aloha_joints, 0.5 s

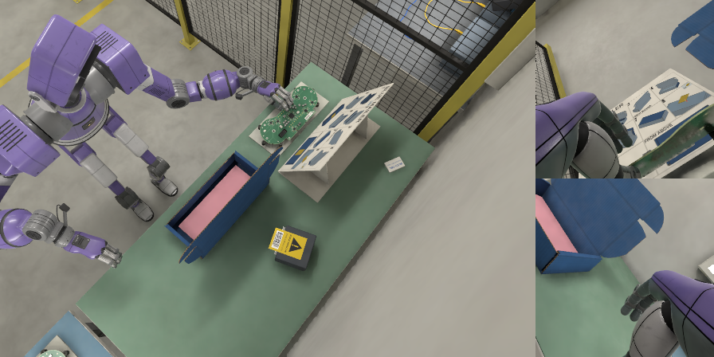R joints 12 63 19 143 49 -61 14, 433 -271 126, 33 -7 -94, 86 43 27, 60, tips 15 9 124, 21 84 125, 4 84 125, -13 85 121. L joints 37 20 55 74 108 -58 -94, 500 547 55, 92 -1 -40, -40 0 -92, 25, tips 15 -26 125, 21 -66 125, 4 -67 125, -13 -68 122. Torso joints 388. Base. Camera 919 -98 1349, -21 27 -94, 77 64 2
[0.639, 0.342, 0.967, 1.284, 1.893, -1.008, -1.643, 0.27, 0.015, -0.026, 0.125, 0.021, -0.066, 0.125, 0.004, -0.067, 0.125, -0.013, -0.068, 0.122, 0.210, 1.103, 0.328, 2.492, 0.849, -1.067, 0.250, 0.62, 0.015, 0.009, 0.124, 0.021, 0.084, 0.125, 0.004, 0.084, 0.125, -0.013, 0.085, 0.121, 0.388, 0.000, 0.000, 0.000]

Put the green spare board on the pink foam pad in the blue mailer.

[0.640, 0.344, 0.962, 1.295, 1.887, -0.999, -1.628, 0.24, 0.015, -0.028, 0.124, 0.021, -0.065, 0.125, 0.004, -0.066, 0.125, -0.013, -0.066, 0.122, 0.210, 1.103, 0.329, 2.492, 0.850, -1.067, 0.249, 0.62, 0.015, 0.009, 0.124, 0.021, 0.084, 0.125, 0.004, 0.085, 0.126, -0.013, 0.085, 0.121, 0.388, 0.000, 0.000, 0.000]
